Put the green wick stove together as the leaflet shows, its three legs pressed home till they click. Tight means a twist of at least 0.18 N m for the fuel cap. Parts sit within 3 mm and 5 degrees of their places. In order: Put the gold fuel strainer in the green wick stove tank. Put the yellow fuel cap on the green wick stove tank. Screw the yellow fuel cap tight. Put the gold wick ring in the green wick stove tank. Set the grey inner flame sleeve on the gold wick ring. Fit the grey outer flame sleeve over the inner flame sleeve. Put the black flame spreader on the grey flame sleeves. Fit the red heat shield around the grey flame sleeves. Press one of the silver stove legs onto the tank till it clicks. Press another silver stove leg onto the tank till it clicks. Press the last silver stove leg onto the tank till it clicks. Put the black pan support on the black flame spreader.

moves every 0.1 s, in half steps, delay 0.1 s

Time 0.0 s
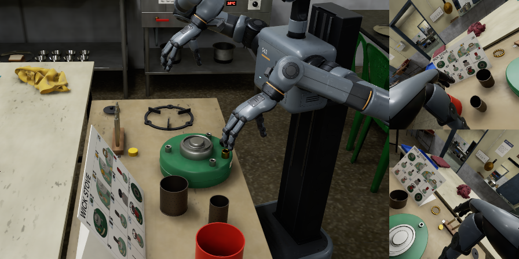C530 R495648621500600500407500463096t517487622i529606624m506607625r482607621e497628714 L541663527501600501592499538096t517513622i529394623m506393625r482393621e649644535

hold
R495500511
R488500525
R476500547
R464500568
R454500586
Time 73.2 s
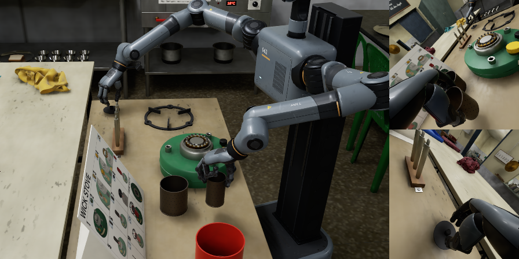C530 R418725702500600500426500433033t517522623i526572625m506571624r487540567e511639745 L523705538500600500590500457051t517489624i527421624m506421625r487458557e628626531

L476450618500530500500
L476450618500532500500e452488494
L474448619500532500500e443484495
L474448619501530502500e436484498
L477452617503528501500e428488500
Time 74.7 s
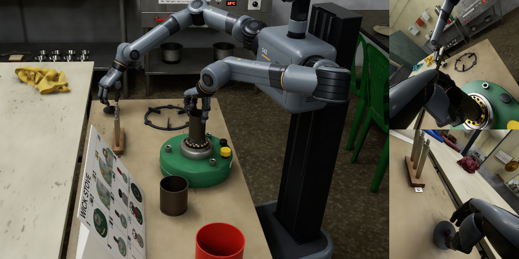C530 R418725702500600500426500433033t517522623i526572625m506571624r487540567e511639745 L510687600500600500553500415051t517489624i527421624m506421625r487458557e595622530

L501504502499500498500
L501510502
L501514502499500498500
L502518499
L502518499
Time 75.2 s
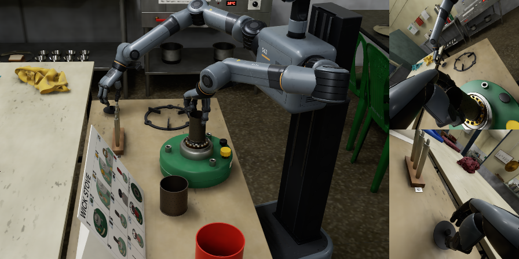C530 R418725702500600500426500433033t517522623i526572625m506571624r487540567e511639745 L510689601501600499553499416051t517489624i527421624m506421625r487458557e594622530

L500516500
L500514500
L500512500
hold
L500502500
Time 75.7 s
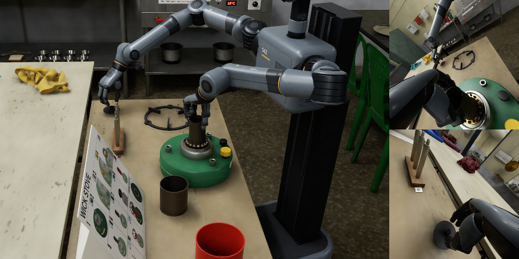C530 R418725702500600500426500433033t517522623i526572625m506571624r487540567e511639745 L510693600501600499553499415051t517489624i527421624m506421625r487458557e593624530

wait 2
Lt500489499i500505500m500505499
Lt500496500i500502500m500502500
Lt500501500i500499500m500499500
Lt500501500i500499500m500499500
Lt500502500i500498500m500498500
Lt500502500i500498500m500498500
Lt500505500i501494500m500493500r500501501
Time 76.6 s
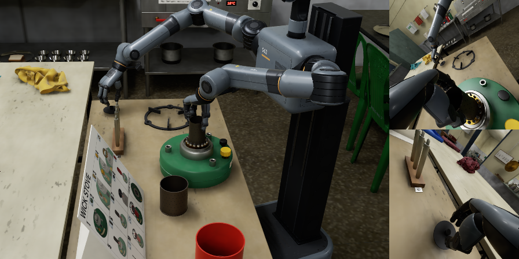C530 R418725702500600500426500433033t517522623i526572625m506571624r487540567e511639745 L510694600501600499553499415056t516491624i527419625m506419625r487458557e593624530

Lt500506500i501493500m500492500r500501505
Lt500503500r500502506
Lr500501506
L501498502i500499500r500500505
L501482502r500500503
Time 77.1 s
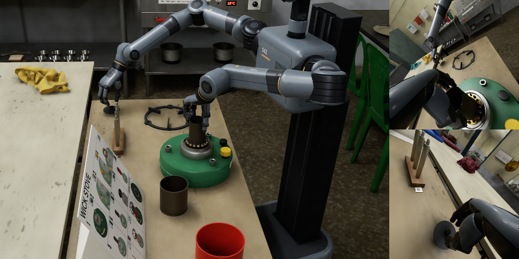C530 R418725702500600500426500433033t517522623i526572625m506571624r487540567e511639745 L510694600501600499553499415068t516496624i527411625m506411625r487460563e593624530

L501462497t500502500i500497500m500497500r500500502
L497440485500496500500t500508500i501491500m500491500e519478504
L490434468500490500500t501513500i501490501m500486500e524476503
L479466432500482500500t501514498i501487498m500486499
L469510400502474499500
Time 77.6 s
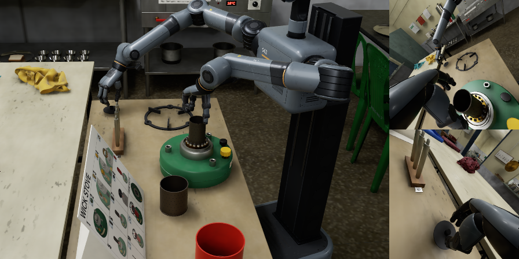C530 R418725702500600500426500433033t517522623i526572625m506571624r487540567e511639745 L509683597500600499556499417086t517504624i528402625m506402625r487460567e596620530

L464542386502470499500t500504499m500496500
L464552386501472502500
L466556388499472503500
L465554391498472501500e498514497
L466550395498472501500
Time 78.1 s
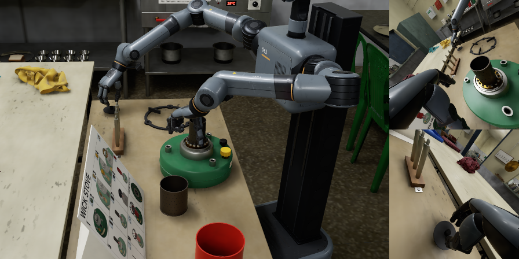C530 R418725702500600500426500433033t517522623i526572625m506571624r487540567e511639745 L500692569500600500575500434096t517513622i529398625m506393625r487460567e601625528

L468548403498474501500
L475548420500480500500
L482544442498486501500
L489540466498490501500
L495530486
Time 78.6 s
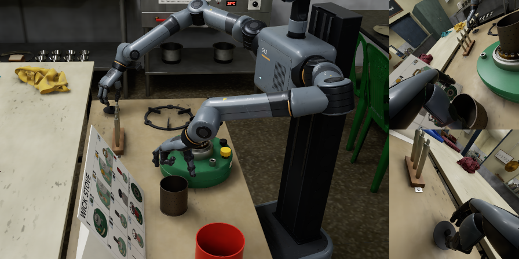C530 R418725702500600500426500433033t517522623i526572625m506571624r487540567e511639745 L493705545501600500587500451096t517513622i529398625m506393625r487460567e598630527

L499516498
hold
L498500501
hold
hold
hold
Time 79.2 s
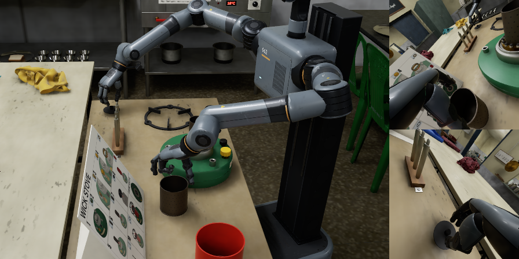C530 R418725702500600500426500433033t517522623i526572625m506571624r487540567e511639745 L492709544500600500588500453096t517513622i529398625m506393625r487460567e596631527

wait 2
L502502499500498500500
L502510499
L501522502
L501532502
L500536500501500502500t500491502i500501500m500503500e493506500
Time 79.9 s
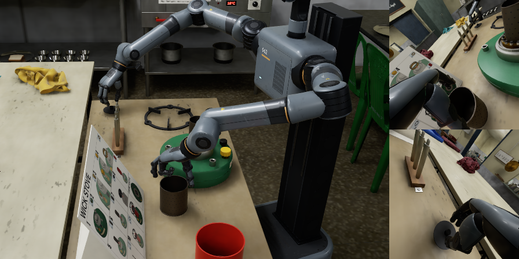C530 R418725702500600500426500433033t517522623i526572625m506571624r487540567e511639745 L492712544500600500589500454096t517513622i529398625m506393625r487460567e596632527

L502532499t500489502i500503500m500505500
L500522500i500503500
Lt500499500i500496499m500505500
Lm500505500
Lm500505500
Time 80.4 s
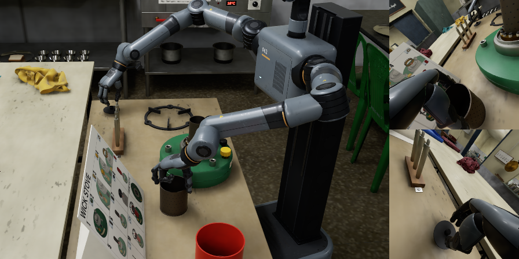C530 R418725702500600500426500433033t517522623i526572625m506571624r487540567e511639745 L492718544499600500589501454090t517506623i528400626m506399625r487460567e594634527

Lm500505500
L500500500m500505500
Lt500496501m500501500
Lt500490502i500503501m500502500r500500499
Lt500485502i500505501m500505500r500500497
Lt500485502i500506502m500507500
Lm500508500r500500497
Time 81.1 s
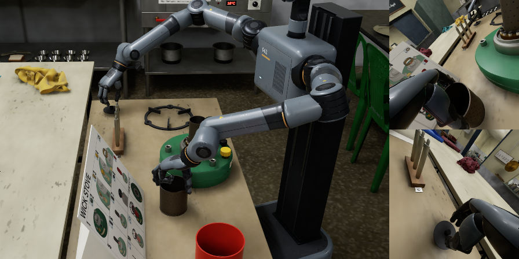C530 R418725702500600500426500433033t517522623i526572625m506571624r487540567e511639745 L492719544500600500589500454086t517504624i529399625m506403625r487460565e594634527

Lr500500497
Lr500500497
Lr500500497
hold
L500498500r500499497
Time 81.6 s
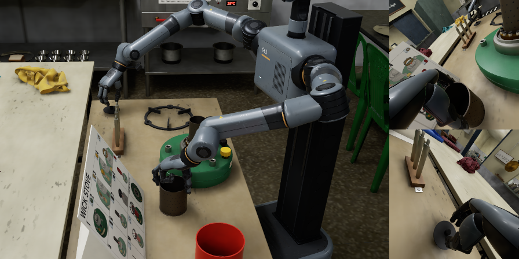C530 R418725702500600500426500433033t517522623i526572625m506571624r487540567e511639745 L492718544500600500589501454085t517503624i528400625m506403625r487460560e594634527

L500484500
L500462500
L501436502r500499499
L502414506500502500500
L505396514500508500500
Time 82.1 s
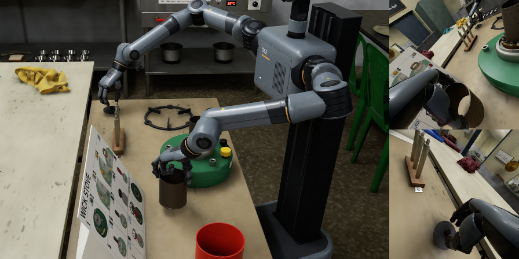C530 R418725702500600500426500433033t517522623i526572625m506571624r487540567e511639745 L492709544499600500589501454085t517503624i528400625m506403625r487458557e597631527

L508384526500512500500e519464507
L514384542500516500500e518462509
L519390557500518500500
L526402574501520497500
L529414586501522497500
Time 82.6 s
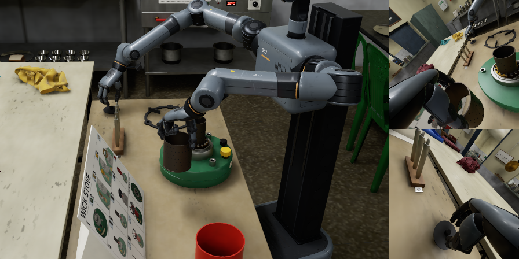C530 R418725702500600500426500433033t517522623i526572625m506571624r487540567e511639745 L495680554499600500582501443085t517503624i528400625m506402625r487458557e602623529

L530428598500524500500
L533438606500524500500
L535444609502526499500e491476508
L535448609501526497500e485474510
L533460603502524499500e481480511
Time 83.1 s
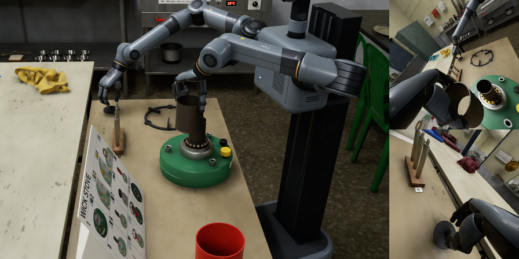C530 R418725702500600500426500433033t517522623i526572625m506571624r487540567e511639745 L504662581499600500567500426085t517503624i528400625m506402625r487458557e603618530

L532478597502524499500
L524510571502518499500
L514538542500510500500
L505544518500506500500
L502534506
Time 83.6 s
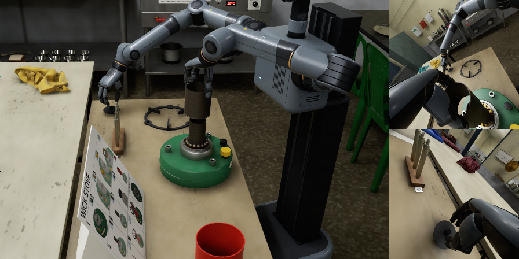C530 R418725702500600500426500433033t517522623i526572625m506571624r487540567e511639745 L510663600500600499554500416085t517502624i528400625m506402625r487458557e598615532

L501518502
hold
hold
L501500497503500498500
L499504496505500497500
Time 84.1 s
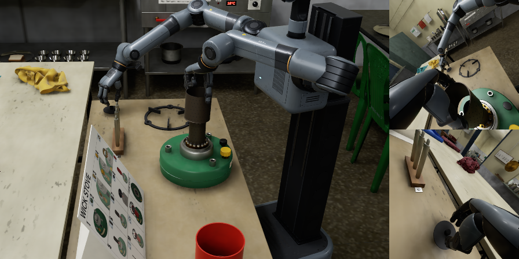C530 R418725702500600500426500433033t517522623i526572625m506571624r487540567e511639745 L511666600500600500554500416085t517502624i528400625m506402625r487458557e598616532

L499506496507500496500
L501506497t501488501m500509500r500499499
L502516499
L500530500502500499500
L500542500e494506499
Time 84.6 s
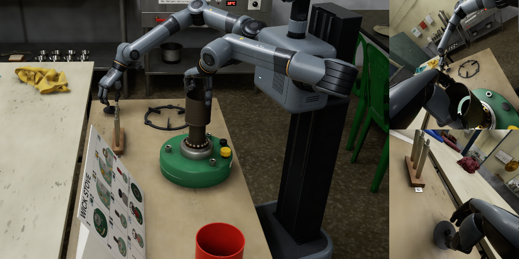C530 R418725702500600500426500433033t517522623i526572625m506571624r487540567e511639745 L511670600503600504554502416084t517502624i528400625m506403625r486457556e597618531

L500550500
L500550500
L500550500
L500550500
L502548499
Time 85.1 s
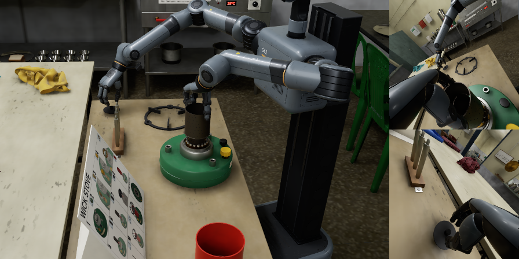C530 R418725702500600500426500433033t517522623i526572625m506571624r487540567e511639745 L511683600503600505553502416084t517502624i528400625m506403625r486457556e596621530

L500536500498500501500
L500526500
L500518500
L502514499
L502512499
